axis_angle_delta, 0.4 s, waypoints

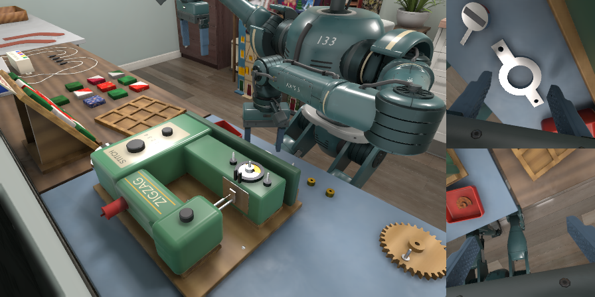R 347 -230 236, 0 0 -100, 0 -100 0, 110. L 317 79 40, 0 0 -100, 84 -54 0, 70. Base. Camera 723 543 471, -42 -69 -58, -85 53 -1

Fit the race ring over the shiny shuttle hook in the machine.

right position: 0.0 0.0 0.0
left position: 0.0 0.1 -2.3; rotation: 0.24 0.65 0.73 0.1
base: 0.0 0.0 0.0
